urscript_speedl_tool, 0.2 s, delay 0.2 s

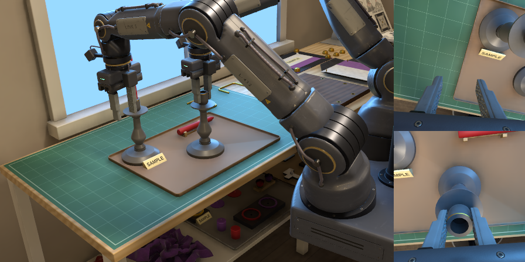R -11 490 1269, -1 100 0, 72 0 69, 31. L -211 462 1117, 1 100 0, 59 -1 80, 46. Base. Camera 668, -2 43 90, 100 5 0

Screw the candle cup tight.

speedl(in_tool([0.004, -0.002, 0.000, -0.01, 0.01, 2.07]), a=5) # right
rq_move(203) # right
speedl(in_tool([0.000, 0.000, 0.000, 0.00, 0.00, 0.00]), a=5) # left
rq_move(148) # left
set_base([0.000, 0.000, 0.00])
